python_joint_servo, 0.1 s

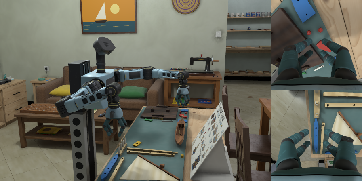R joints 118 108 -96 106 87 -112 -3, 303 -547 159, 1 1 -100, 100 0 1, 38, tips 19 -27 131, 19 27 131, -19 27 131, -19 -27 131. L joints 92 33 -90 59 -89 92 -6, 601 250 93, -1 0 -100, 85 -53 -1, 22, tips 19 20 131, 19 -19 131, -19 -19 131, -19 19 131. Torso joints 610. Base. Camera 694 -1833 687, -21 95 -23, 98 21 -2
right.servo_j([2.051, 1.891, -1.671, 1.844, 1.526, -1.947, -0.051])
right.gripper.move(0.038)
right.move_thumb(0.019, -0.027, 0.131)
right.move_index(0.019, 0.027, 0.131)
right.move_middle(-0.019, 0.027, 0.131)
right.move_ring(-0.019, -0.027, 0.131)
left.servo_j([1.606, 0.572, -1.579, 1.031, -1.549, 1.601, -0.102])
left.gripper.move(0.022)
left.move_thumb(0.019, 0.020, 0.131)
left.move_index(0.019, -0.019, 0.131)
left.move_middle(-0.019, -0.019, 0.131)
left.move_ring(-0.019, 0.019, 0.131)
torso.move(0.610)
base.move(0.000, 0.000, 0.000)

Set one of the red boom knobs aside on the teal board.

right.servo_j([2.029, 1.892, -1.654, 1.840, 1.525, -1.943, -0.053])
right.gripper.move(0.039)
right.move_thumb(0.019, -0.028, 0.131)
right.move_index(0.019, 0.028, 0.131)
right.move_ring(-0.019, -0.028, 0.131)
left.servo_j([1.590, 0.524, -1.582, 0.927, -1.558, 1.576, -0.047])
left.gripper.move(0.026)
left.move_thumb(0.019, 0.021, 0.131)
left.move_index(0.019, -0.021, 0.131)
left.move_middle(-0.019, -0.021, 0.131)
left.move_ring(-0.019, 0.021, 0.131)
